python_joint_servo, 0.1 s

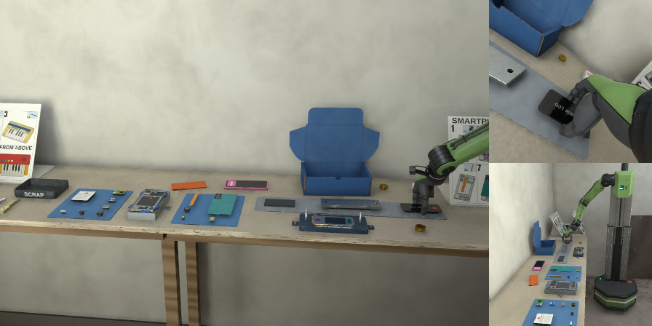R joints -33 43 84 -55 107, 201 -543 18, 0 0 -100, 11 -99 0, 54, tips 15 13 124, 24 82 126, 6 82 125, -10 40 61. Torso joints 900. Base. Camera 446 979 675, 20 -92 -34, -98 -21 0
arm.servo_j([-0.568, 0.753, 1.473, -0.967, 1.861])
arm.gripper.move(0.054)
arm.move_thumb(0.015, 0.013, 0.124)
arm.move_index(0.024, 0.082, 0.126)
arm.move_middle(0.006, 0.082, 0.125)
arm.move_ring(-0.010, 0.040, 0.061)
torso.move(0.900)
base.move(0.000, 0.000, 0.000)

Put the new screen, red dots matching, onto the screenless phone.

arm.servo_j([-0.593, 0.771, 1.506, -0.977, 1.889])
arm.gripper.move(0.039)
arm.move_thumb(0.015, 0.018, 0.124)
arm.move_index(0.024, 0.078, 0.125)
arm.move_middle(0.006, 0.079, 0.125)
arm.move_ring(-0.010, 0.041, 0.060)
